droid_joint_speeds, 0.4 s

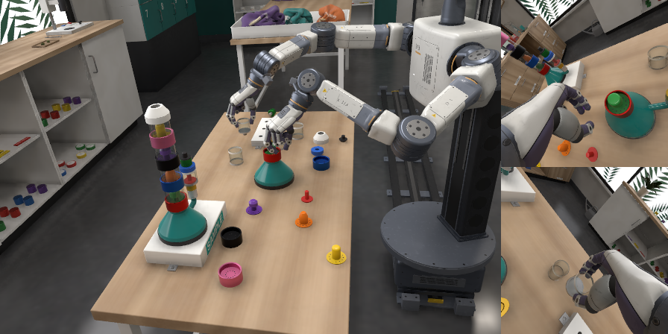R joints 96 14 -100 56 -107 59 -133, 761 -71 139, 0 0 -100, 100 4 0, 38, tips 15 20 124, 23 73 125, 6 74 125, -10 42 56, -22 42 51. L joints 68 31 -52 88 39 -91 49, 675 191 149, 0 0 -100, -99 -16 0, 21, tips 15 -30 123, 23 -66 125, 6 -66 124, -10 -40 65, -21 -39 58. Torso joints 540. Camera 861 1353 756, -6 -87 -49, -99 13 -10

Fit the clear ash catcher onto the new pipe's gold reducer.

[0.17, -0.09, -0.02, 0.56, -0.13, 0.29, 0.62, 0.75, 0.000, 0.000, 0.000, 0.000, 0.000, 0.000, 0.000, 0.000, 0.000, 0.000, 0.000, 0.000, 0.000, 0.000, 0.000, -0.40, 0.52, 0.05, 0.41, 0.06, 0.27, 0.04, 0.72, -0.002, 0.022, 0.004, 0.001, -0.010, 0.001, 0.002, -0.009, 0.003, 0.000, 0.000, 0.007, -0.001, 0.000, 0.007, -0.001]
